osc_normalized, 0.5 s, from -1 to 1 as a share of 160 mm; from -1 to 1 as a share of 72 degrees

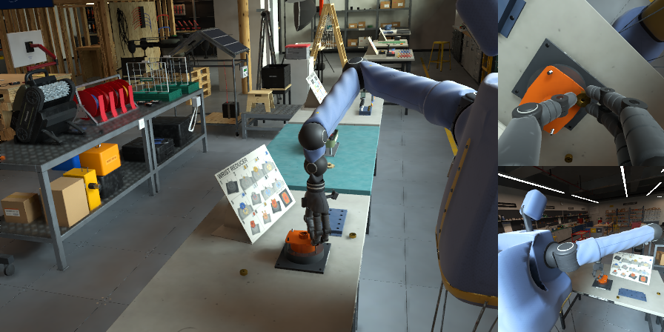R 540 -260 102, 0 0 -100, -60 80 0, 13, tips 0 -18 176, 15 17 178, -15 18 178. Base. Camera 282 1134 871, 31 -89 -33, -95 -31 -5

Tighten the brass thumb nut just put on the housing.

[-0.015, -0.005, -0.003, 0.000, 0.005, -0.668, 1.00, 0.000, 0.000, 0.000, 0.000, 0.000, 0.000, 0.000, 0.000, 0.000, 0.000, 0.000, 0.000]
